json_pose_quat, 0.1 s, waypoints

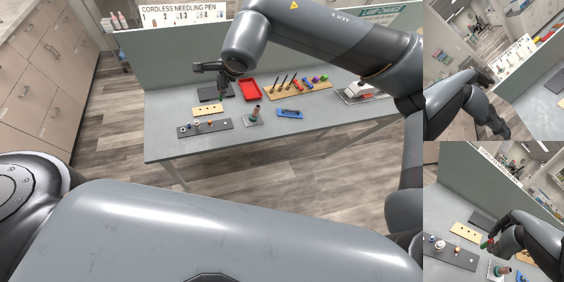R 495 42 211, 1 0 -100, 97 24 1, 0, tips 16 35 123, 25 59 124, 6 45 64, -14 42 57. L 500 362 451, 0 -1 -100, -97 -26 0, 96, tips 17 13 122, 29 -106 123, 6 -107 125, -18 -107 121. Base. Head 10 62. Camera 114 11 550, 47 8 -88, 17 -98 0
{"right": {"position": [0.495, 0.042, 0.211], "rotation": [0.006, 0.618, 0.786, 0.004], "gripper": 0.000, "thumb": [0.016, 0.035, 0.123], "index": [0.025, 0.059, 0.124], "middle": [0.006, 0.045, 0.064], "ring": [-0.014, 0.042, 0.057]}, "left": {"position": [0.500, 0.362, 0.451], "rotation": [0.001, 0.794, -0.608, 0.003], "gripper": 0.096, "thumb": [0.017, 0.013, 0.122], "index": [0.029, -0.106, 0.123], "middle": [0.006, -0.107, 0.125], "ring": [-0.018, -0.107, 0.121]}, "base": [0.000, 0.000, 0.000], "head": [0.175, 1.077]}

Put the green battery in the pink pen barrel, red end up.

{"right": {"position": [0.506, 0.014, 0.216], "rotation": [0.006, 0.637, 0.771, -0.001], "thumb": [0.018, 0.043, 0.121], "index": [0.024, 0.051, 0.122], "middle": [0.006, 0.044, 0.064]}, "left": {"position": [0.500, 0.361, 0.452]}, "base": [0.000, 0.000, 0.001], "head": [0.175, 1.075]}
